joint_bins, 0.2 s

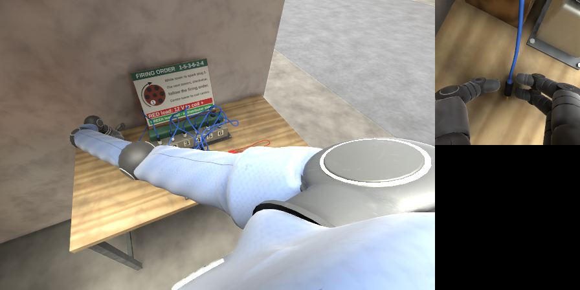R joints 55 -15 -17 20 65 -74 132, 991 -96 25, 1 -35 -94, -99 -12 3, 27, tips 0 -25 158, 15 24 160, -15 24 160. Torso joints 938. Base. Head -38 50. Camera 120 -49 899, 50 -40 -77, -62 -78 0

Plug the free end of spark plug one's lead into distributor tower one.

131 126 113 113 111 129 164 44 128 128 128 128 128 128 128 128 128 129 128 128 128 128 128
